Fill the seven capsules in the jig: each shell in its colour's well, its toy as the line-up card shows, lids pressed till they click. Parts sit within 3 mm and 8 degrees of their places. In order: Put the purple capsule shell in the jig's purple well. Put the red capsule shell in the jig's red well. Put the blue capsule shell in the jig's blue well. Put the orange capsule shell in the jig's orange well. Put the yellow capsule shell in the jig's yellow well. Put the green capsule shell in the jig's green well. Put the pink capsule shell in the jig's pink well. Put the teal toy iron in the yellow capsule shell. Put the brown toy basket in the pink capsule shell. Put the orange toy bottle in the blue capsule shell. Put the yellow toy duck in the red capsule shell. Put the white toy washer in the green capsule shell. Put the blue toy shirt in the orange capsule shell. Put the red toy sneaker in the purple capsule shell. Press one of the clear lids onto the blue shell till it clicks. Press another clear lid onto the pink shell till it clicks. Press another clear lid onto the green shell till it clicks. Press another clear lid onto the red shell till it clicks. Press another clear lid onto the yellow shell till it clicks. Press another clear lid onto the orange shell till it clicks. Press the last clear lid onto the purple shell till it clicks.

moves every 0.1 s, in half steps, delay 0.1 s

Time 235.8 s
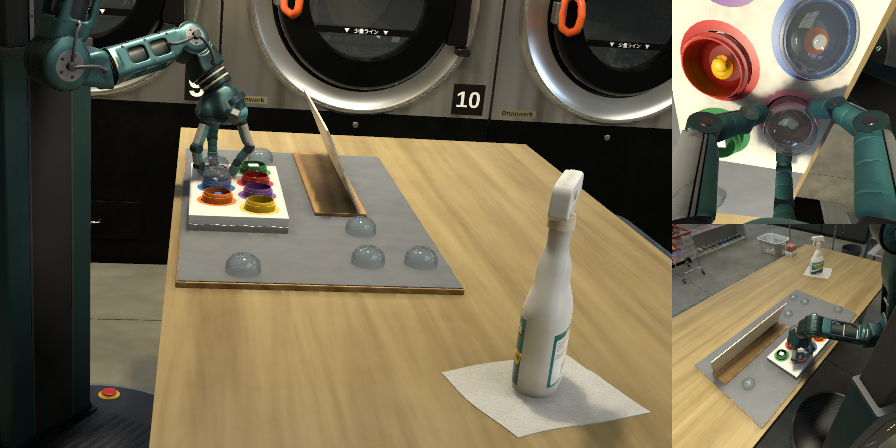C518 R454626711500600500401500516048t500474652i532518652m470517652e388574670

R498496499t500508497i487492496m511494497
R498486499t500509497i486492496m512493497
R500480500i485491496m513492496
R500480500t500510496i484491495m515492495
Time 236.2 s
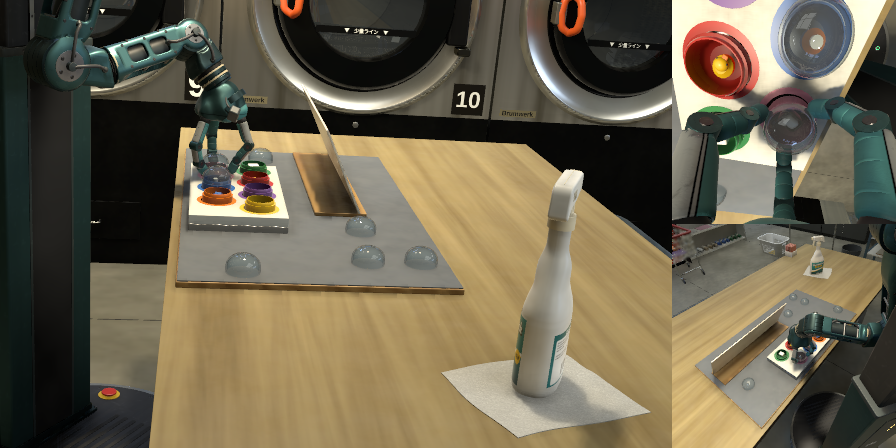C518 R453625711500600500401500516048t500474652i531518652m470517652e388574669

R500488500t500511496i483490494m516491494
Rt500512495i482489493m517490494
Rt500513495i481489493m518490493
Ri479488492m519489493
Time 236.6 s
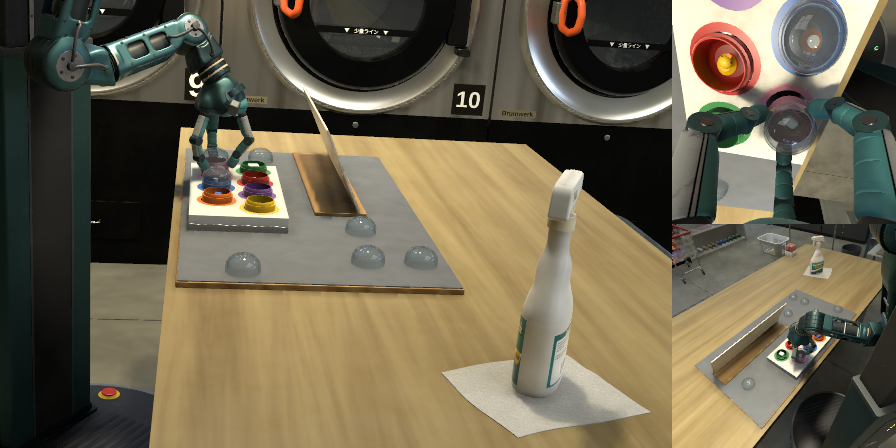C518 R453622711500600500401500516047t500474652i531518652m471517652e388574670

R500502500t500514494i478487491m520489492
R500514500t500515494i477487491m521488492
R500524500t500516493i476486490m522488491
R500518500i475486489m523487490
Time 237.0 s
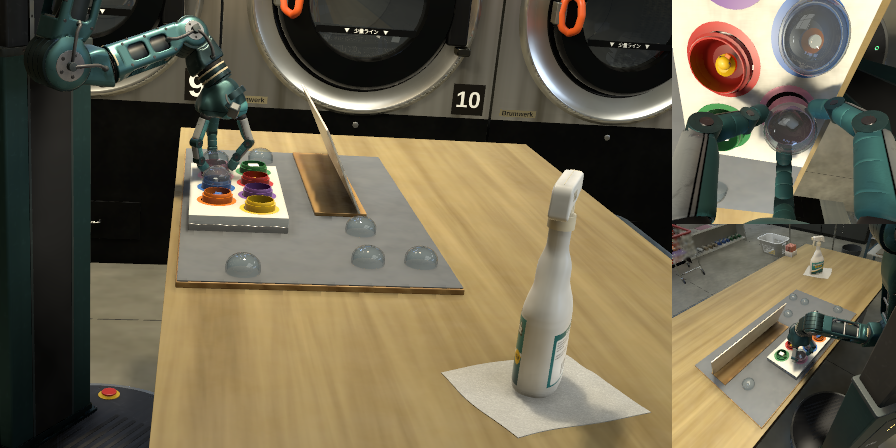C518 R453624711500600500401500516047t500474652i531518652m471517652e388574670

Rt500517492i474485488m524486489
hold
Rt500519492i472484487m526485488
Rt500514494i478487491m520488491
Rt500505498i492496498m507496498
Rt500499500i501500500m499500500
Rt500499500
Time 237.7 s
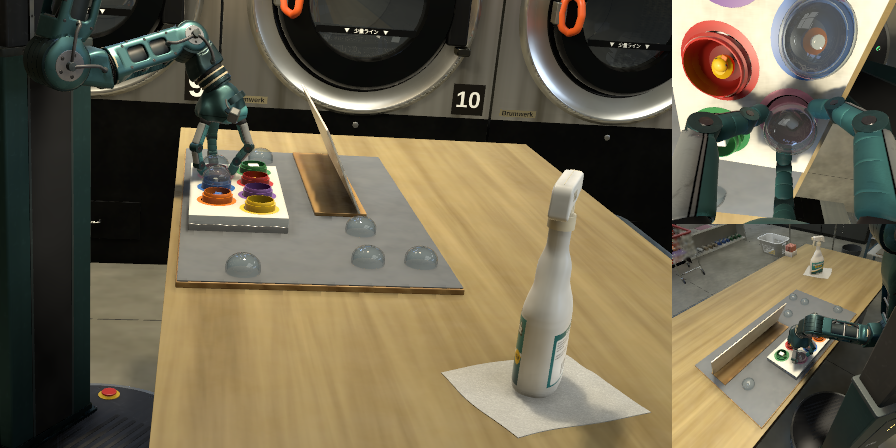C518 R454626711500600500401500516048t500474651i532518652m470517652e388574669

Rt500498500i501501500m499501500
Rt500498500i501501500m498501500
Rt500493500i504502500m496503500
Rt500491500i504502500
Ri502501500m498501500
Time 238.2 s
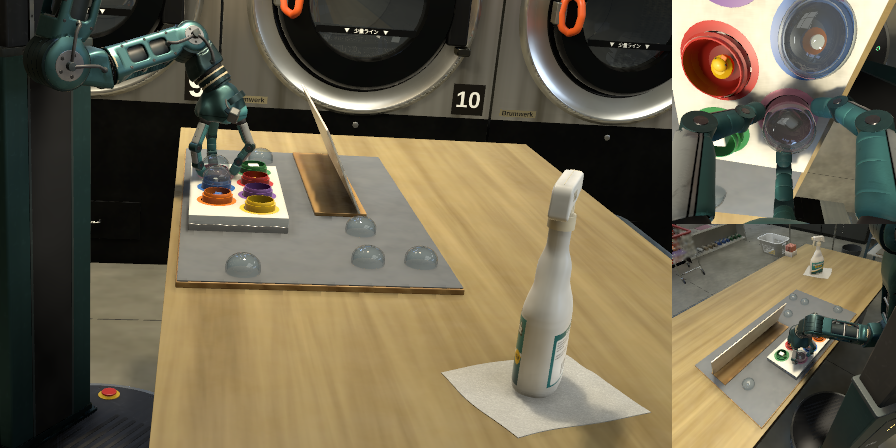C518 R453626711500600500401500516057t500468652i535520652m466519652e388574669

Ri499500500m501500500
R500498500t500498500i498499500
R500490500i498499500
R500484500i498499500
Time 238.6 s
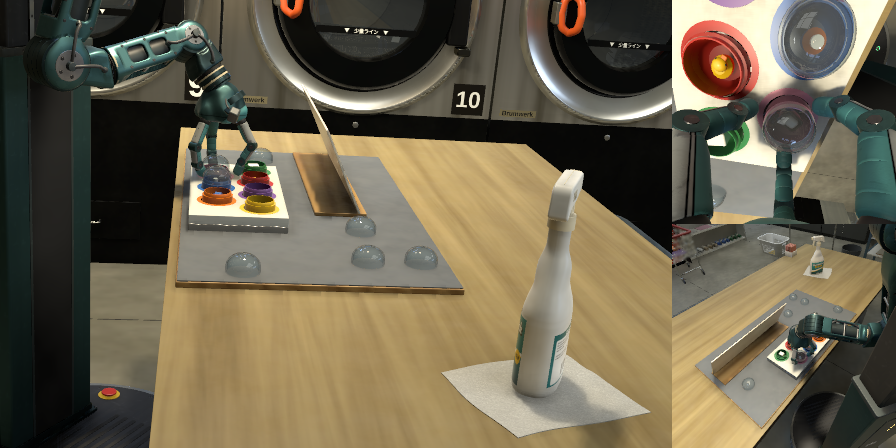C518 R453626711500600500401500516062t500462652i535520652m466520652e388574669

R500486500
hold
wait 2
Rt500504500i496498500m504498500
hold
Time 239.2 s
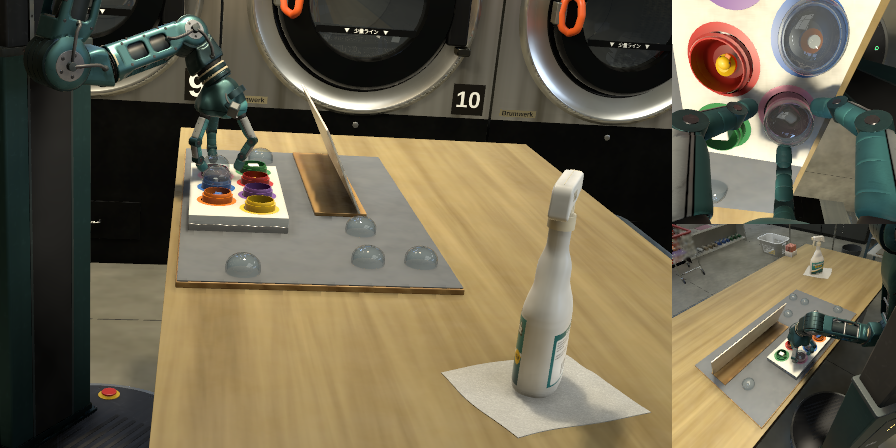C518 R453623711500600500401500516061t500462652i534519652m466519652e388574669

Ri496498500m504498500
Rt500503501i501500500m504498500
Rt500503501m499500500
R502502501t500504500
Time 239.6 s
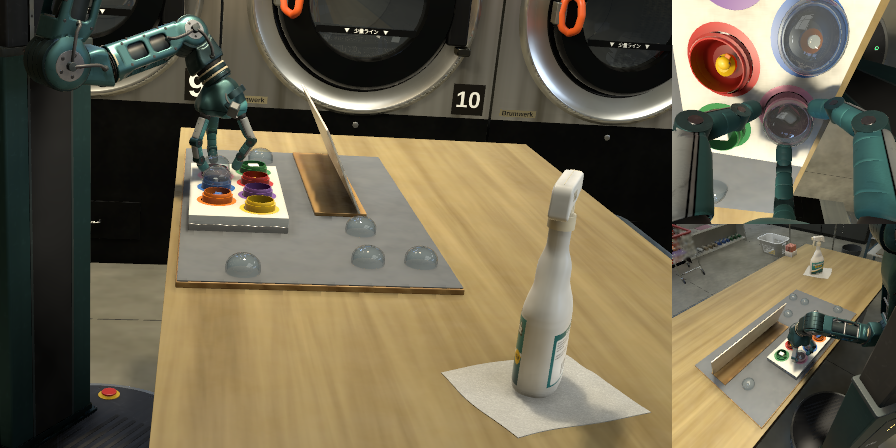C518 R453623711500600500401500516054t500466652i531518653m469518652e388574669

Rt500505500
R500500500t500505500
Rt500505500
Rt500501500i499499500m501500500
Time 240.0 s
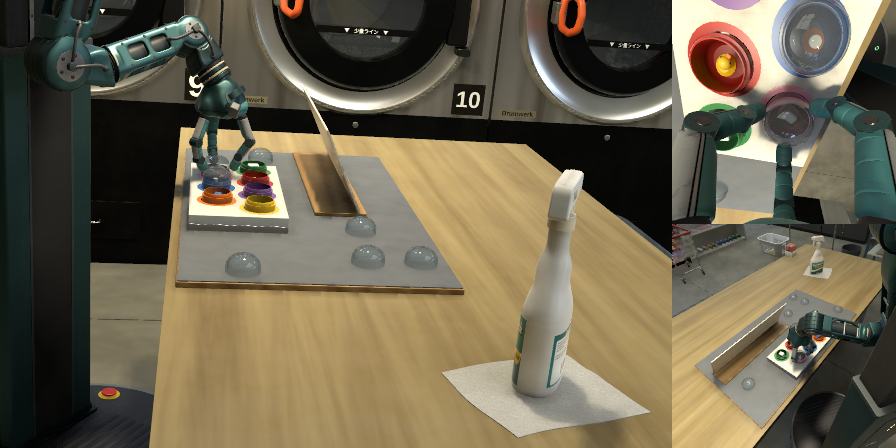C518 R454623711500600500401500516052t500471653i533519652m469518652e388574670

Rt500508496i487493496m512493496
Rt500517493i476486491m523487491
Rt500523489i469482485m529483485
Rm528484486
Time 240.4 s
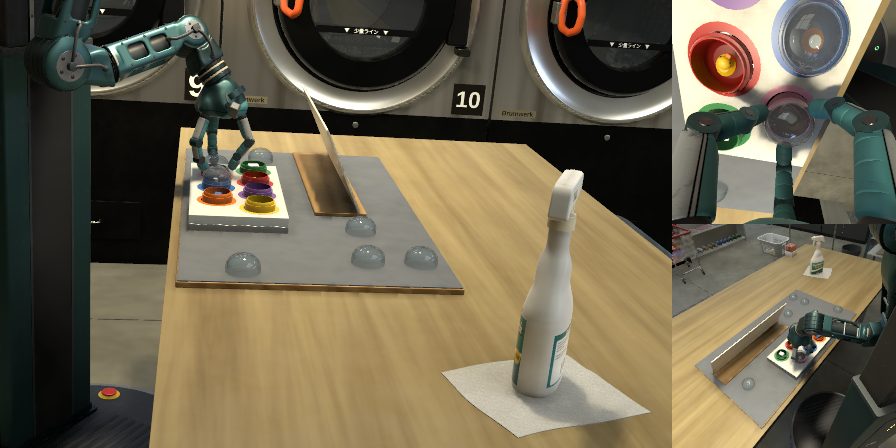C518 R453623711500600500401500516047t500474652i531518652m471517652e388574670

Rt500517492i475486488m524486489
Rt500512495i480489492m519489492
Rt500508497i486492495m514493495
Rt500504499i491495498m508496498
Rt500501500i494497499m505498499
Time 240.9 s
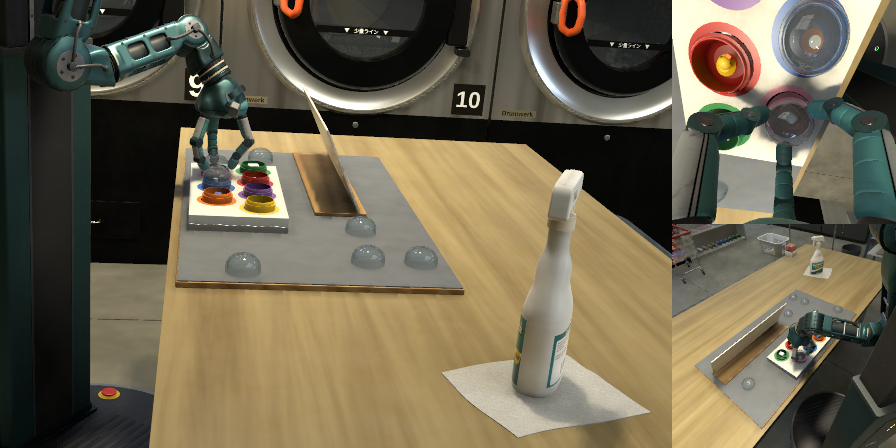C518 R453623711500600500401500516045t500475651i530517652m471517651e388574670

R500504500
R500508500i494497498
R500512500t500503499
R500516500
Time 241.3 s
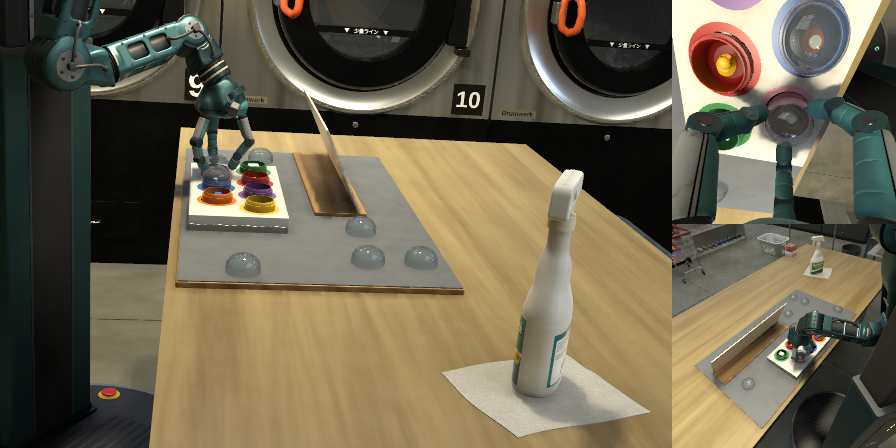C518 R454623711500600500401500516047t500474652i531518652m470517652e388574670

R500520500
R498524499t500504499i492496499m507497499
R498522499t500505498i490495498m509496498
R500514500t500506498i489494498m510495498
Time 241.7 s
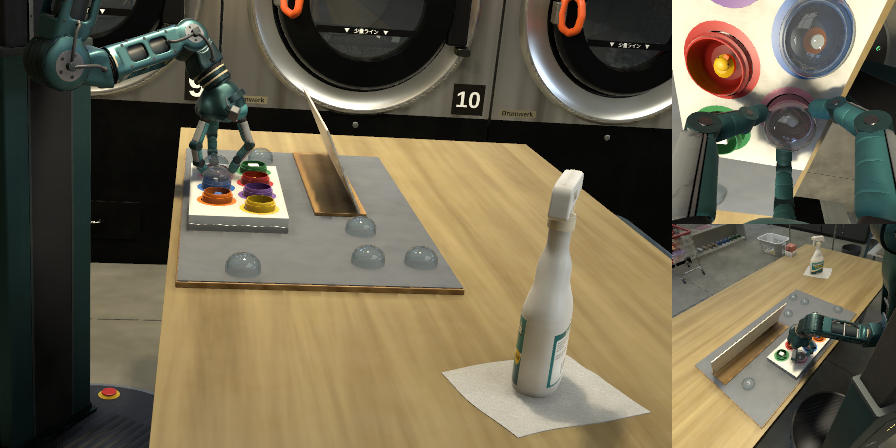C518 R454626711500600500401500516049t500473652i532518651m470517652e388574670

Rt500507498i488493497m511495497
R498504499t500507498i486493497m512494497
R498494499t500508497i485492496m513494496
R500486500t500509497i485492496m515493496
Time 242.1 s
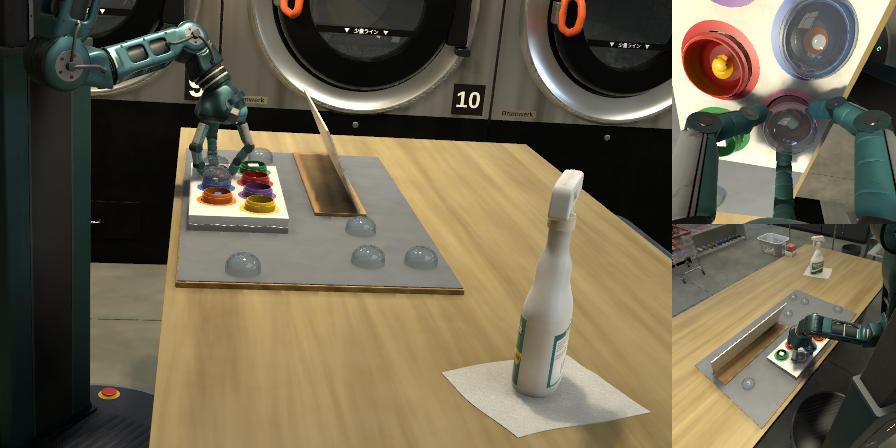C518 R454626711500600500401500516048t500474651i532518651m470517652e388574670

R500480500t500510497i484491495m516492495
R500482500t500511496i482491494m517492494
Rt500512495i481490493m518491493
R500498500t500513495i480489493m519491493
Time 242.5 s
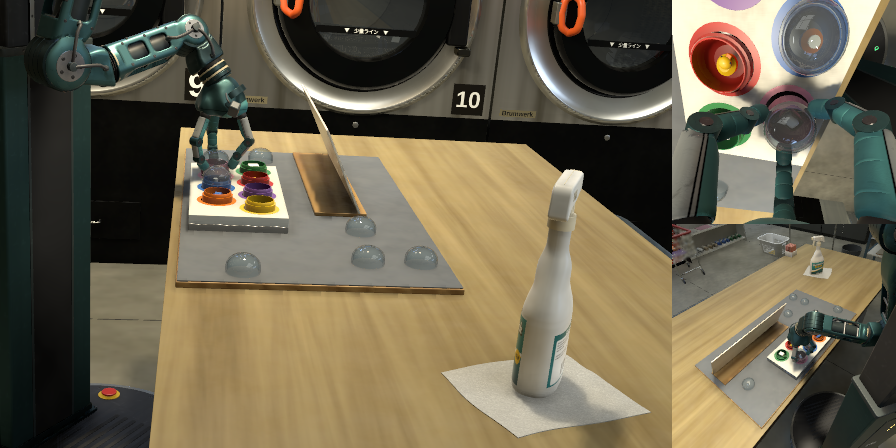C518 R453623711500600500401500516048t500474652i531518652m470517652e388575670

Ri479489492m520490492
Rt500514494i478488491m521490491
Rt500515494i477487491m523489491
R501502498t500516493i476487490m523489490
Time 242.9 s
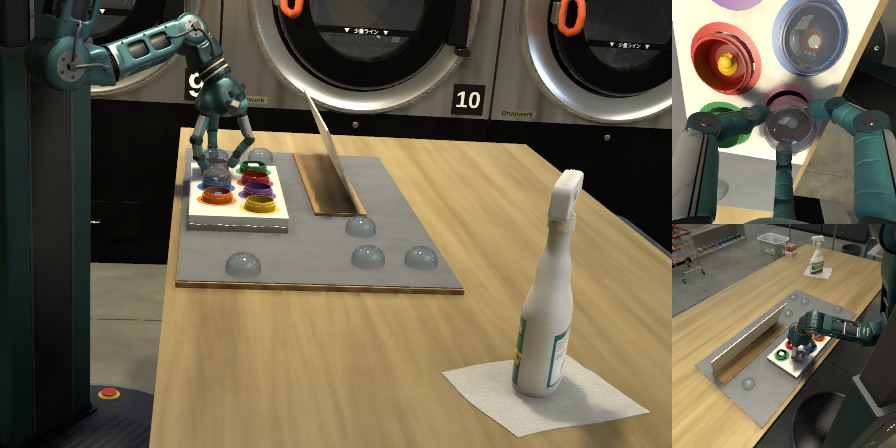C518 R454622711500600500401500516047t500474652i531518652m471517652e388574670

R504506498i475486490m524488490
R503508499t500517493i474486489m526488489
R503506499t500518492i473485488m527487488
R500506500i472485487m528486487
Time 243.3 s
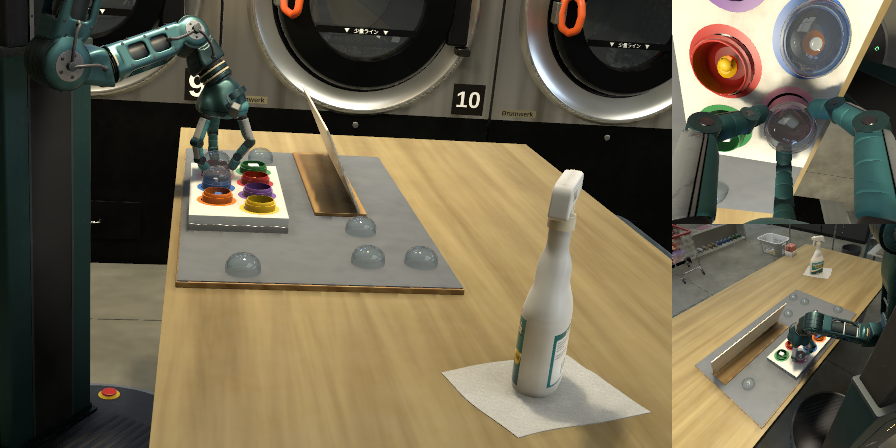C518 R454624711500600500401500516047t500474651i531518652m471517652e388575670

R500506500t500519491i471484486m529486486
R500506500t500520491i470484486m530486486
Ri470484486m530486486
Ri470484486m530486486
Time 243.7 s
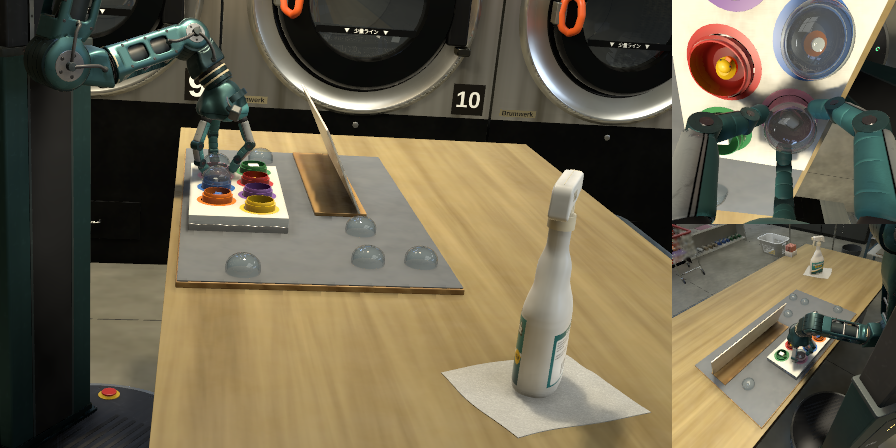C518 R454625711500600500401500516047t500475651i531518652m471517652e388574670

Ri470484486m530486486
Ri470484486m530486486
Ri470484486m530486486
Rt500515494i476488491m524490490
Rt500511496i481491494m519493493
Rt500508497i485493495m516495495
Rt500506498i487494496m513496496
Rt500505498i489495497m511497497
Rt500504499i491496498m510498498
Rt500503499i492497498m509498498
Rt500502499i492497498m508499498
Ri493497498m508499498
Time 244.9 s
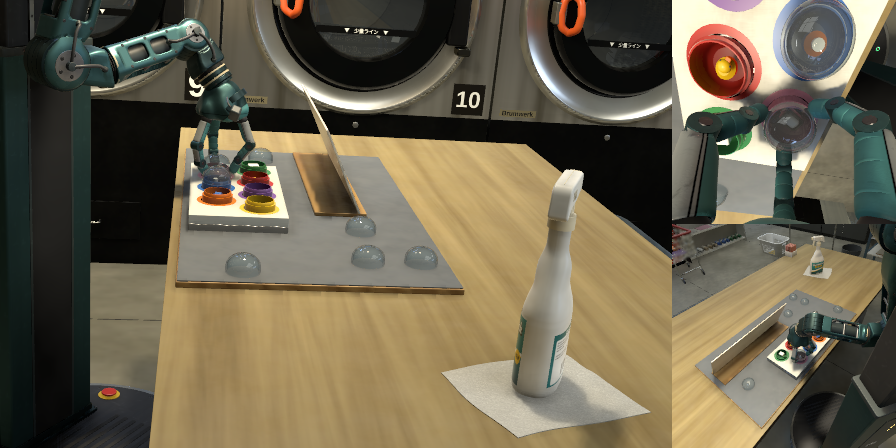C518 R454625711500600500401500516049t500473652i532518652m470517652e388574670

R500498500i493497498m507499498
R500494500499500502500t500502500i493498499m506499499
R500488500i494498499m506499499
R500484500497500501500i494498499m506499499
